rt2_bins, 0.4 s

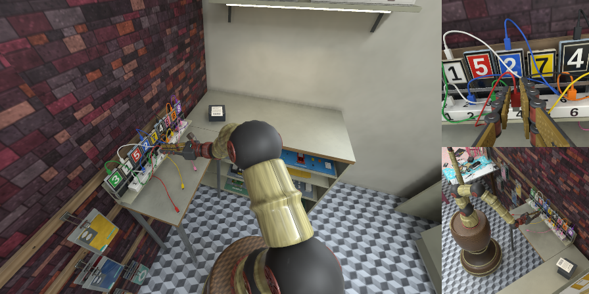R 680 48 148, 71 67 -20, 67 -74 -8, 15. Base. Camera 42 145 762, 58 -39 -72, -56 -83 0

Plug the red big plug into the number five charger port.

0 175 118 116 138 96 113 240 128 128 128
